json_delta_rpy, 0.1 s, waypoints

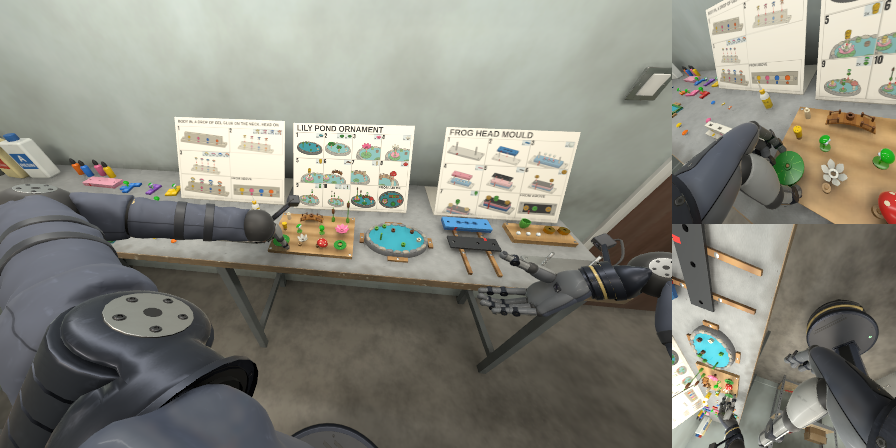R 557 -62 129, -21 98 -4, -9 -6 -99, 96, tips 15 -12 123, 21 106 124, 4 106 125, -13 107 122, -28 104 102. L 432 479 28, 33 -10 -94, -29 -96 0, 34, tips 15 -12 125, 15 -78 126, 6 -43 74, -10 -40 66, -21 -39 60. Base. Head 35 42. Camera 119 48 547, 61 43 -67, 57 -82 0

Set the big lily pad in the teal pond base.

{"right": {"position": {"x": -0.4, "y": -0.1, "z": 0.7}, "thumb": {"thumb_x": 0.0, "thumb_y": 0.1, "thumb_z": 0.0}}, "left": {"position": {"x": 0.0, "y": -0.1, "z": 0.0}, "grip": 0.31, "thumb": {"thumb_x": 0.0, "thumb_y": -4.2, "thumb_z": 0.0}, "index": {"index_x": -0.6, "index_y": 0.2, "index_z": 0.1}, "middle": {"middle_x": 0.0, "middle_y": 0.0, "middle_z": 0.1}, "ring": {"ring_x": 0.1, "ring_y": -0.1, "ring_z": -0.3}, "little": {"little_x": -0.5, "little_y": 0.0, "little_z": 0.0}}, "base": {"forward": 0.0, "left": 0.0, "turn_left": -0.1}, "head": {"pan": -0.4, "tilt": 0.0}}
